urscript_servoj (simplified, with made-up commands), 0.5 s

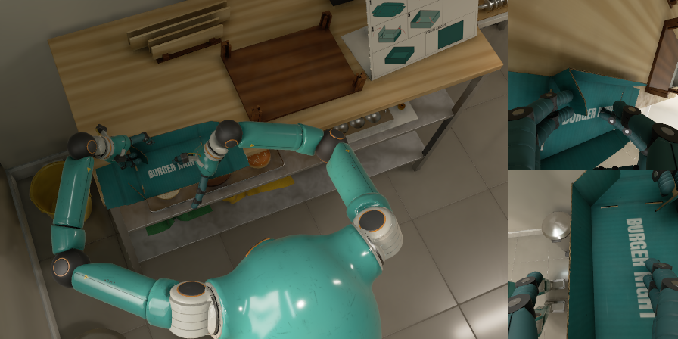R joints 86 29 -49 97 -103 78 -101, 463 112 26, -3 53 -85, 100 -3 -5, 126, tips 0 -75 145, 12 74 147, -12 73 147. L joints 71 63 -28 86 -78 79 -49, 584 201 67, 12 -63 -77, 13 -75 64, 50, tips 0 34 146, 12 -34 146, -12 -33 147. Torso joints 408. Base. Camera -224 311 1642, 37 -22 -90, -39 -92 7
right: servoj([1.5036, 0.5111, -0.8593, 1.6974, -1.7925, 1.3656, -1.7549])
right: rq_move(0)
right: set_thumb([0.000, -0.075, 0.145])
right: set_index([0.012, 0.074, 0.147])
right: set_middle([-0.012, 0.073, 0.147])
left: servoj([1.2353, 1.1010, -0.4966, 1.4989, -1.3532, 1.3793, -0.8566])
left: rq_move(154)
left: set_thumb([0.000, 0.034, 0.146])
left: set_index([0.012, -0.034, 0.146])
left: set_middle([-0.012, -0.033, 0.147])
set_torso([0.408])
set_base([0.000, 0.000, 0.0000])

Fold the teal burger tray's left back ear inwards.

right: servoj([1.5164, 0.5065, -0.8480, 1.6763, -1.7435, 1.3895, -1.7506])
right: rq_move(9)
right: set_thumb([0.000, -0.075, 0.146])
right: set_middle([-0.012, 0.053, 0.153])
left: servoj([1.2204, 1.1281, -0.4739, 1.4272, -1.3170, 1.4143, -0.9455])
left: rq_move(155)
left: set_index([0.012, -0.033, 0.147])
